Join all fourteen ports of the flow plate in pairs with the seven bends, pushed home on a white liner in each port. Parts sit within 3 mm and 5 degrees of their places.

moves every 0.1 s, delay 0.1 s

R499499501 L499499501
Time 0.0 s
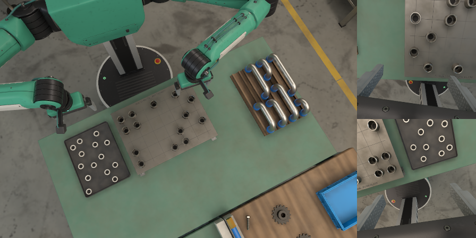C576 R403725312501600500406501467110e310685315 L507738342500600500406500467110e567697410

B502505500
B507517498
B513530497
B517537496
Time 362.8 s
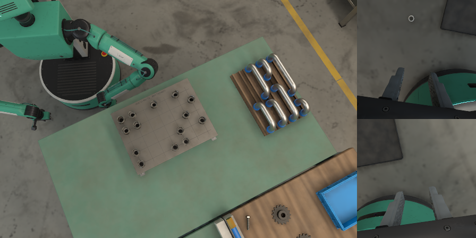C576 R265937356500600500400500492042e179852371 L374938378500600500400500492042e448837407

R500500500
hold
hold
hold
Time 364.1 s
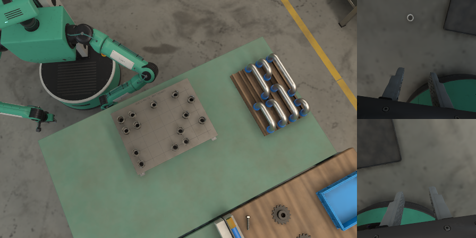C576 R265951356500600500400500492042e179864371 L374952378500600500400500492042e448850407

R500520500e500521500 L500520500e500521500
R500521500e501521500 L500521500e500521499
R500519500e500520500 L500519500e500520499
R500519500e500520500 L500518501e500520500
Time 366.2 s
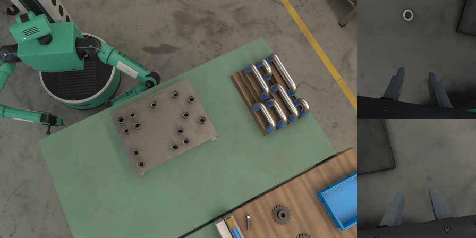C576 R265983356500600500400500492042e179897371 L374983378500600500400500492038e448882407

L507513486
L513521477
L516527470
L516529468
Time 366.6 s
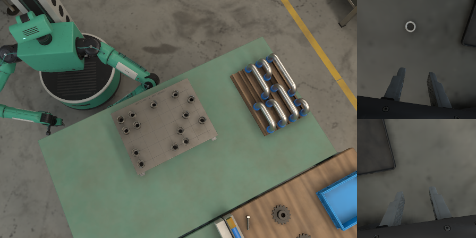C576 R265983356500600500400500492042e179897371 L378991370500600501400500492038e447884405

L515530469
L514530471499500499500e485512484
L510526478
L506518486
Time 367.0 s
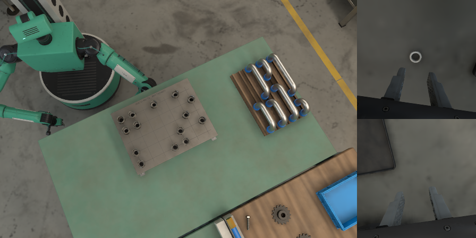C576 R265983356500600500400500492042e179897371 L384999357500600500400500492038e441888400

L503509493
hold
hold
L499500501
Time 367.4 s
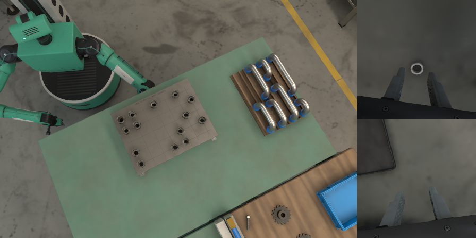C576 R265983356500600500400500492042e179897371 L386999354500600500400500492038e439891397

L499506501
L498511502
L498513502
L500513501
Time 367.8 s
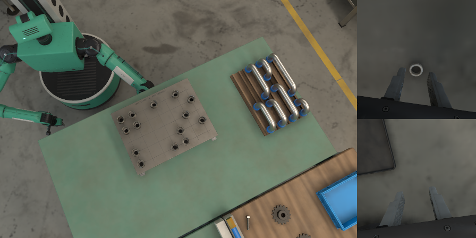C576 R265983356500600500400500492042e179897371 L385999355500600500400500492038e438893397

L500511500
L500508500
L500504501
hold
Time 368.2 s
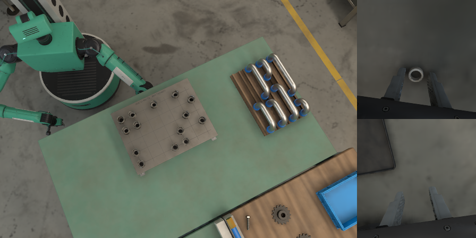C576 R265983356500600500400500492042e179897371 L385999355500600500400500492038e436896397

hold
L500499500500500500480
hold
hold
hold
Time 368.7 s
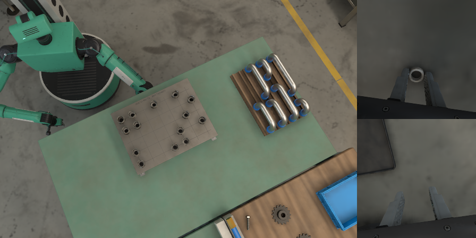C576 R265983356500600500400500492042e179897371 L385999355500600500400500492024e436896397

L500498500
L500491500500500500493
L499482499500500500504e505489499
L493475497e504487497
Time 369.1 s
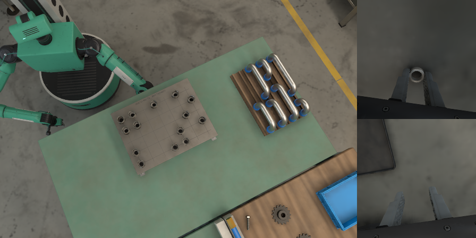C576 R265983356500600500400500492042e179897371 L385999355500600500400500492024e436895397

L484474493e499490493
L470482487e487499483
L457492482e475507474
L451497479e467512471
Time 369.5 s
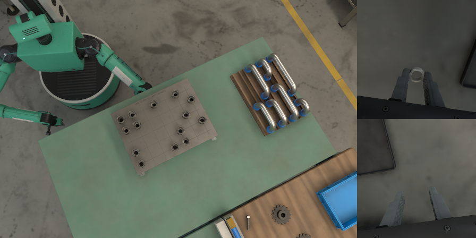C576 R265983356500600500400500492042e179897371 L375999351500600500400500492024e435891393

L449498478e464513472
L448498478e462512473
L448498478e460512475
L448498478e458511477
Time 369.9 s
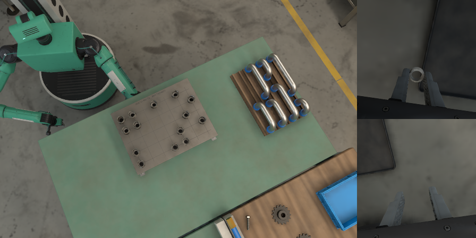C576 R265983356500600500400500492042e179897371 L353999341500600501400500492024e420897381

L450499479e457510479
L457504482e460511484
L466510486e465513490
L480514491e475513496
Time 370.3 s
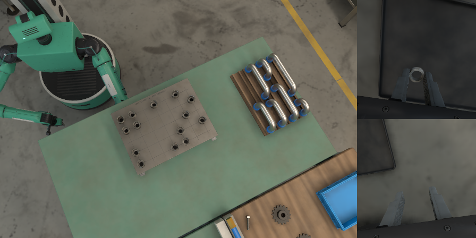C576 R265983356500600500400500492042e179897371 L333999332500600501400501492024e402901371

L491515496e485511500
L498510499
hold
hold
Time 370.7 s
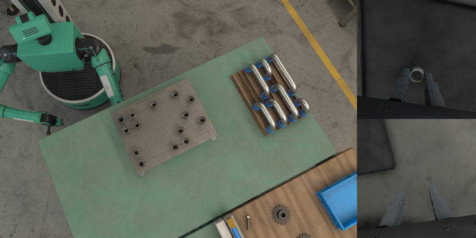C576 R265983356500600500400500492042e179897371 L329999330500600501400500492024e394906371

L500499500
R500500500500500500488 L500500500
R502502496 L500504500
R506506489 L500508500
R512512480 L500508500
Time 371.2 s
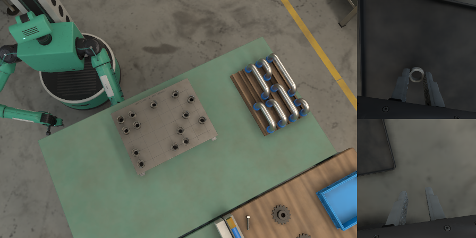C576 R265983356500600500400500492030e179897371 L329999330500600500400500492024e394906371

R517517472 L500506500
R520519466
R520521464 L500500500500500500510
R520523464 L500499500500500500509
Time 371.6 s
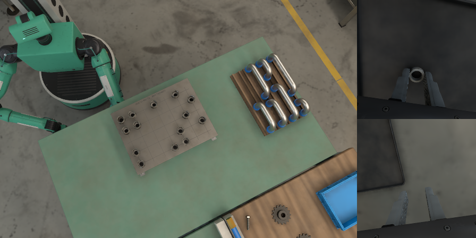C576 R272991344500600500400500492030e189901366 L329999330500600500400500492024e393908371

R519525466
R515528472 L500493501
R510531478 L501487501
R506525486 L507483500
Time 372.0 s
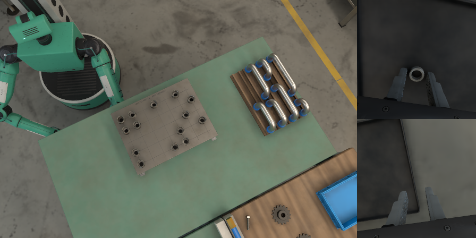C576 R280999329499600501400499492030e203907362 L329999330500600501400500492033e393907371

R503516492 L515483500
R500507497 L527488500e523488504
L538496501e527490508
L542500501e528493511
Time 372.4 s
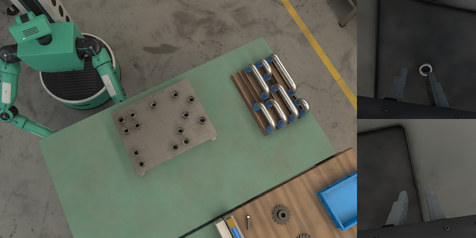C576 R282999325499600500400500492030e209911362 L336999330500600500400500492033e401903372

L539501501e525495511
L528504501
L516506501
L507504501
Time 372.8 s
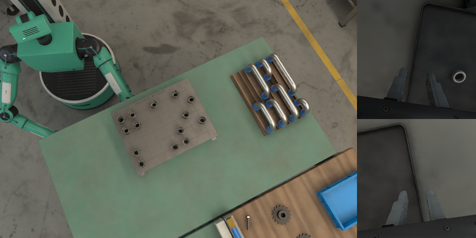C576 R282999325500600500400500492030e209911362 L352999331500600500400500492033e411900376

hold
hold
hold
hold
R500503500500500500488 L499504500499500500485
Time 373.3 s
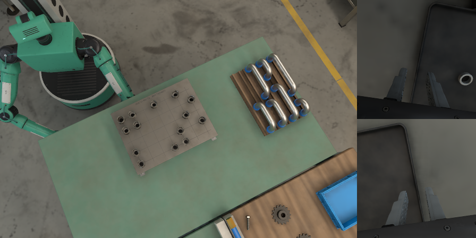C576 R282999325500600500400500492030e209911362 L353999331500600501400500492033e412901377

R499508499 L499509500
R499510500 L500511500500500500500
R499508500 L500508500
R500505500 L500505500
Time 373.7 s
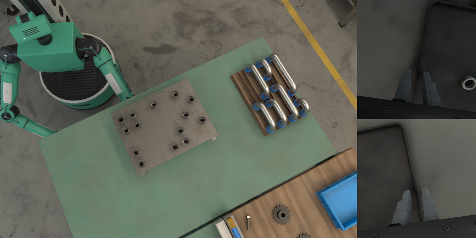C576 R281999325500600500400500492018e210912362 L353999331500600500400500491018e411903377

R500503500 L499503500
R500502500 L500502500
hold
L500500500
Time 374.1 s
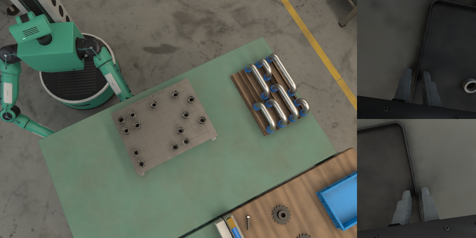C576 R281999325500600500400500492018e211913363 L353999331500600500400500492018e410904378

R500499500500500500482 L500499500500500500482
hold
hold
hold
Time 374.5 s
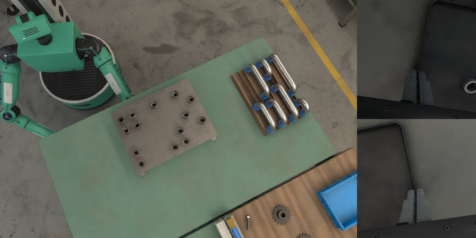C576 R281999325500600500400500492003e211913363 L353999331500600500400500492002e410904378

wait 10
R501497502 L499497502
R500495504 L499494504
R500491506 L499490506
R500488508 L499488508
